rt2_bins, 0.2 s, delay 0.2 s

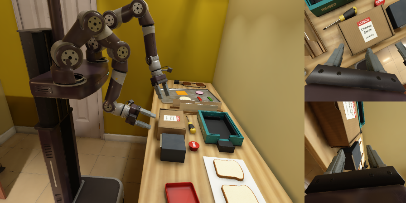R 409 -100 115, 95 -5 -31, 31 -2 95, 60. L 475 98 180, 38 -29 -88, -61 -79 0, 60. Base. Camera 421 -920 606, -1 91 -42, 100 4 6

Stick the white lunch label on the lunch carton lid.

0 128 128 128 128 128 128 91 128 128 128 128 128 128 93 128 128 128
